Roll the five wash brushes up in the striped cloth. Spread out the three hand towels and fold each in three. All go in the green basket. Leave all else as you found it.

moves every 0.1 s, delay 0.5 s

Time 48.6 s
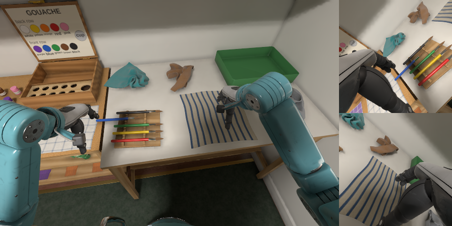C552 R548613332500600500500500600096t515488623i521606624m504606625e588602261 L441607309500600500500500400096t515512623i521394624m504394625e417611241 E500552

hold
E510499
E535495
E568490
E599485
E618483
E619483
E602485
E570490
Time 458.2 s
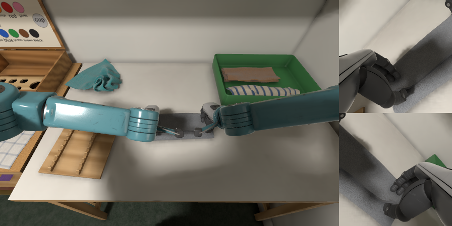C552 R534626329499600504493496600030t516528623i521571625m504574625e602548288 L488625325500600504506504400028t516471623i521430624m504426624e418562293 E500552

R500490499502500500500t500496500i500503500m500502500 L501491499502500500500t500507501i500497500m500497500
R500490498502500500500t500498500i500501500 L501490498502500500500t500502500
R500490498502500500500t500497500i500502500m500502500 L501490498502500500500t500501500i500497500m500497500
R501491499502500500500i500502500m500502500e502494500 L500491499502499500500e501494502
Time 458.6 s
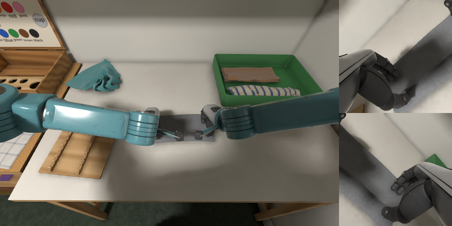C552 R534626326500600504493496600041t515520624i521575625m504576625e602548287 L488625323500600504506504400040t515480624i521425625m504425625e418563293 E500552

R500495499e501495500 L500494499
Re501499500 L500498499
hold
R500500500
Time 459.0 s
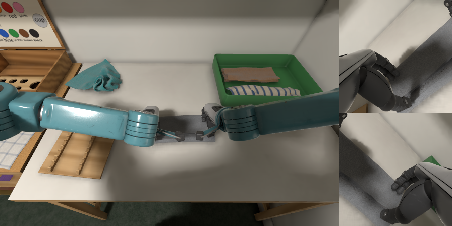C552 R534622325499600507493493600048t515515624i521578626m504578626e603547287 L488622322500600506506506400050t515487625i521422625m504422625e417561293 E500552

Rt500498500i500502500m500502500 L500500500501501501500t500502500i500497500m500498500
R500501498501501500500t500497500i500503500m500503500 L500502499502501501500t500503500m500497500
R500503496503501500500t500498500i500502500m500502500 L500504497503501500500t500502500m500498500
R499505494503501500500t500495500i500505500m500505500 L499505496504501500500t500504500i500496500m500496500
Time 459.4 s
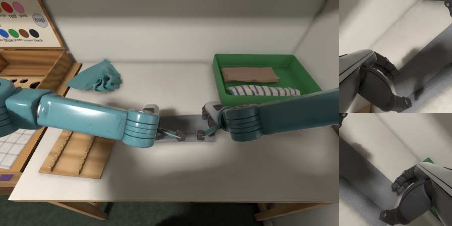C552 R534620325499600509493491599052t515513625i521580626m504580626e604546287 L488619322500600508507508401052t515487625i521420625m504420625e418560294 E500552

R499505494503502501500t500498500i500502500m500502500 L499505497504502500500i500497500m500497500
R499505495503502501500t500493500i500507500m500507500 L500505497504502500500t500505500i500495500m500495500
R500505496503501500500t500497500i500503500m500503500 L500506497504501500500i500497500m500497500
R500505498t500495500i500505500m500505500 L500506498503501500500t500503500i500497500m500497500
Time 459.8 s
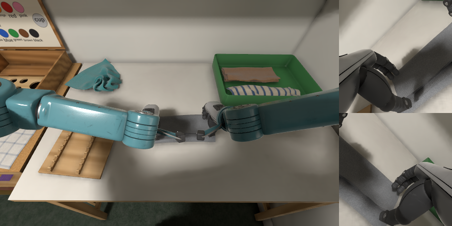C552 R534620325499600509494491599055t515512625i521582626m504582626e604546287 L488619322499600510506510401055t515488625i521418625m504418625e418560294 E500552

R500507500t500496500m500503500 L499507500502500500500
R500508501i500503500 L499507501
R500507501501500500500m500502500e497501502 L500507501501500500500t500501500i500499500m500499500
R500507502e497502502 L500507501
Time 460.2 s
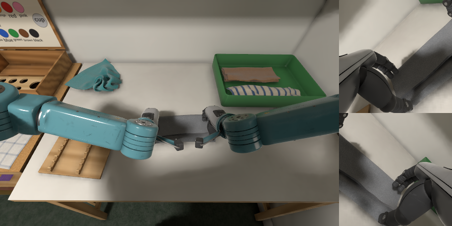C552 R534622323499599514496486599063t515508625i521586626m504586626e603549286 L488622320499599515504515401063t515492625i521414625m504414625e417562293 E500552

R500506502t501501500i500499500m500499500 L500507501501500500500t501500500i500501500m500501500
R500504500501500500500t501503500 L500504500501500500500t501497500i500503500m500502500
R500502498t501500500m500498500 L500501499t500500499i500502500
R500501498501500500500t500501500 L500501499501500500500t500498500i500502500
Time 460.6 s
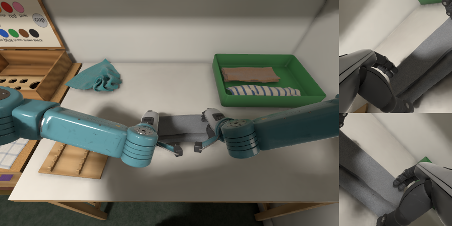C552 R534625322499599515496485599073t515503625i521591626m504591626e603552286 L487624320499598519504519402068t515495625i521411625m504411625e418564292 E500552

R500501498t500509500i500494500m500496499 L500501499t500491500i500507500m500504500
R500501497501500500500t501518499i499488500m500493499 L500501498501500500500t501484499i500511499m500507499
Rt501520499i499487500m500492500 L500501498502500500500i500510499
R500500498501500500500t501524496i499483498m500488499 Lt501490499i500508500m500508500
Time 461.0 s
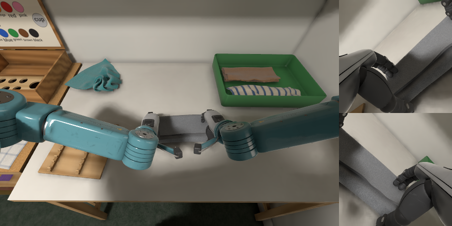C552 R534627323499599517496483599073t515503625i521591626m504591626e602553287 L488626320499598520504520402068t515495625i521412625m504412625e418565292 E500552

R500500498t500515497i500487498m500490499 L500500499i500505500m500506500
R501500498501500500500t500504499i500495499m500495499 L500500498501500501500t499500500i500501500m500503500
R501500498t499491502i501504501m500500501 L500500498t499505500i500497500m500499500
R500501498501500500500t499481502i501511501m500506501 L500500498501500500500t499510501i500492501m500496501
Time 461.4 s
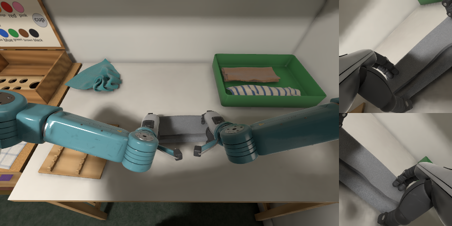C552 R534627322499598518496482598059t515512625i521585626m504587625e602553287 L488627320499598521504521402054t515486624i521419625m504416625e418566292 E500552

R500501498t499483502i501511501
R499500499501500500500i500509501m500505501 L500500499m500497500
Ri500505500 Lt500504500
Ri500500499m500501500 Lt500504500
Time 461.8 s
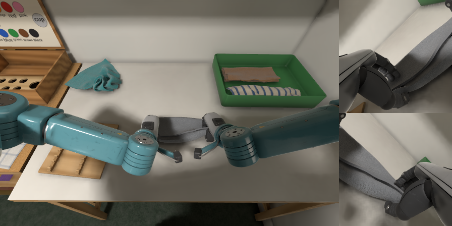C552 R534627321499598519496481598026t516532622i520570624m504576624e602554286 L488627319499597523503523403038t516478624i521427625m504423625e419567292 E500552

Ri500498500m500499500
R500500499i500498500 L500500500501500500500
R501499496502500500500 L500499498502500500500m500501500e502498501
R501497493504500500500 L500498495503500500500
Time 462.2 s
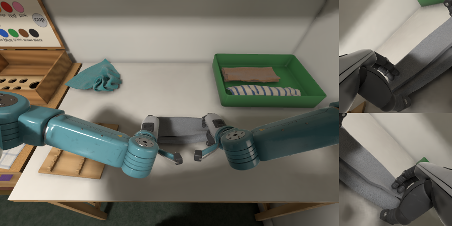C552 R534627321499598521496479598052t515514624i521582626m504581625e602555286 L488627319499597524503524403051t515485624i521419626m504419626e419567292 E500552

R500496492505500500500 L501496493503500500500
R500496492505500500500t500501500 L501496493503500500500t500499500
R500496492505500500500i500499500m500499500 L500496494503500500500t500494500i500503500m500501500
R501496492505500500500 L500497494503500500500t500498500i500501500
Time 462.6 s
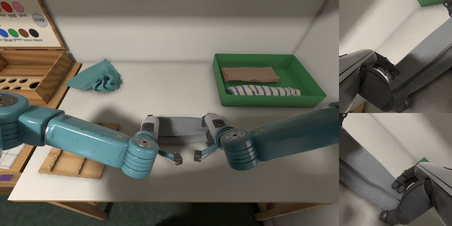C552 R534627320499598521496479598054t515513625i521581625m504582626e602555286 L488626319499597525504525403053t515487624i521419626m504418625e419567292 E500552

R500497495 L500498496
R500499498
hold
hold
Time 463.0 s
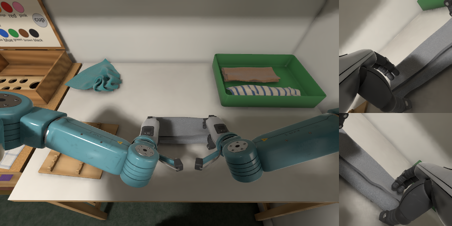C552 R534625317499596528496472596054t515513625i521581625m504581626e603556285 L488625316499596529503529404054t515488624i521419626m504419625e420567292 E500552

R500503504496500500500e499494502 L500503503496500500500i500499500m500499500
R500506507492500500500i500501500m500501500e499492502 L500506506493500500500t500501500
R500507507491500500500e499492502 L499507507491500500500
R500507506491500500500t500499500 L500506507491500500500t500501500i500499500m500499500
R500505506491500500500 L500505505491500500500
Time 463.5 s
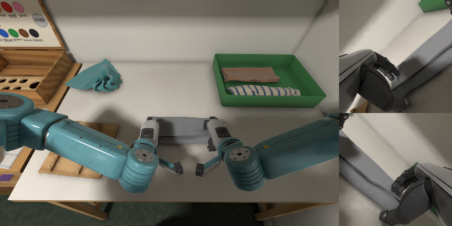C552 R534624315499595531496469595052t515513625i521580625m504580626e603558285 L488624315499595531503531405051t515486624i521420626m504420625e420568292 E500552

R500504505491500500500t501500500m500499500 L500504504491500499500t500499500i500500499
Rt501505500i500497500m500498500 Lt501495500i500503500m500502500
Rt501511499i500494499m500497499 Lt501490499i500506499m500503500
Rt501518497i500489499m500494499 Lt501482498i500511499m500506500
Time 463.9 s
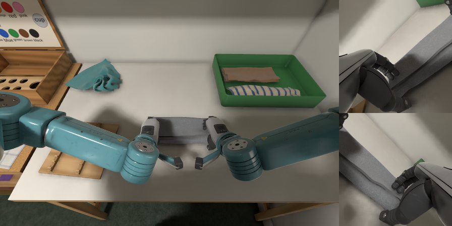C552 R534627317499597523496477597053t515513625i521581625m504581626e603556286 L488627316499597523503523403052t515487624i521420626m504419625e419567292 E500552

Rt501524494i499484497m501491498 Lt500499500i500502500m500501500
Rt501520495i499485497m500491498 Lt500501500i500501500m500501500
R500502499500500500500t500511498i500489498m500493500 Lt500505501i500501501m500502501
Rt500501501i500495500 L500502500500500501500t500499500i500501500m500500501
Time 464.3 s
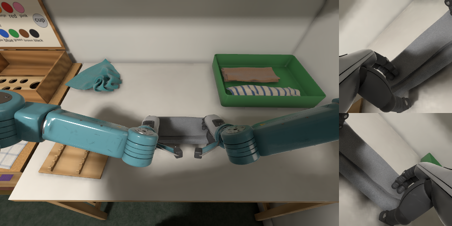C552 R534628319499599512496488599052t515513625i521580625m504580625e603553286 L488628318500599512504512401051t515486624i521420625m504420625e418566292 E500552

Rt499497502i500498501 Lt501491499i500506500m500503500
R500502499500500500500t499496502m500498501 L500503499500500500500t500499500i500502500m500502500
Rt499496501i500499500 Lt500499500i500504500m500505500
R500502498t499496501i500501500 L499502498500500500500t499501501i500504500
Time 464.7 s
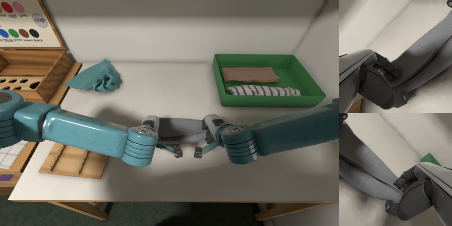C552 R534628319499599512496488599017t517536620i521567623m504571623e603553286 L488628318500599512504512401039t515478624i521425625m504423625e417566292 E500552

R500502498500500500500t499494502i500502501m500499501 Lt499498501i500505500m500505500
Rt499494502 Li500505500m500505500
R500503499501500500500t500501500m500499500 L500503499500500500500t500496500i500506500m500505500
Rt501512497i500495499m500496499 Lm500505500
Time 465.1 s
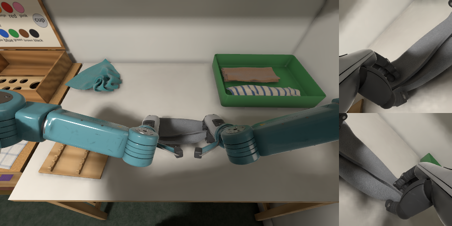C552 R534628319499599512496487599017t516535622i521565624m504569624e603553286 L488628318499599513504513401033t516475624i521427625m504425625e418566292 E500552

Rt502520494i500490497m500494498 Lt500495500i500506500m500505500
Rt502522492i500487496m500492497 Lm500505500
Rt502518493i500487496m500492498 L500503498500500500500t500495500i500506499m500505500
Lm500506500
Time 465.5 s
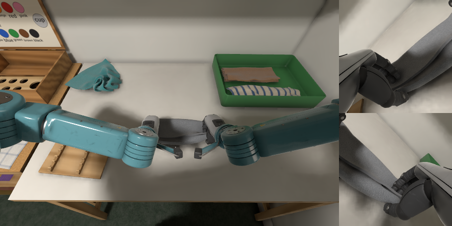C552 R534628319499599513497487599024t515528624i521565625m504568625e603553286 L488628318500599513504514401030t515475625i521430626m504429625e418566292 E500552

R501502499500500499500 Lt500494498i500507498m500502499
Rt502517494i499487496m501492498 L499503499500500501500t501484495i499513496m500505498
R500502498500500500500t502517493 Lt502475491i499518494m500508497
Ri499486495 Lt503476490i499518493m500508497
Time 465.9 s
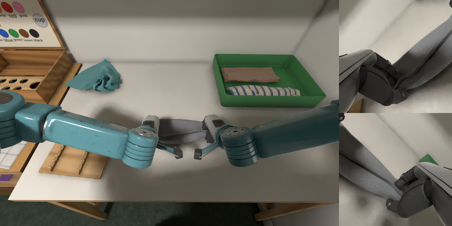C552 R534628319499599514497486599010t516539622i521563624m504565624e603554286 L488628318500599514504514401022t515471625i521434626m504433626e418566292 E500552

R501502499500500500500t502518493m500491497 L500503499500500500500t503479491
hold
R500503499500500500500 Li498516494
Ri500485495 Lm500507498
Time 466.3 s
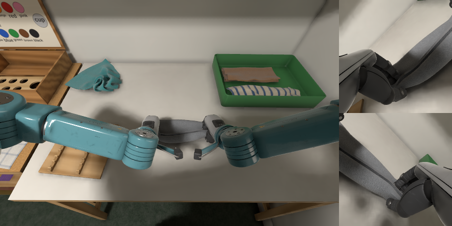C552 R534628319500599515497485599009t516539622i521562624m504565625e602554286 L488627318500599515504515401013t515466624i521438625m504437625e418566292 E500552

R501502499500500500500 Li498517494
L499503499t503479491
Rm500490497 Li499517493
Rt502519492 Li500518493m501507497
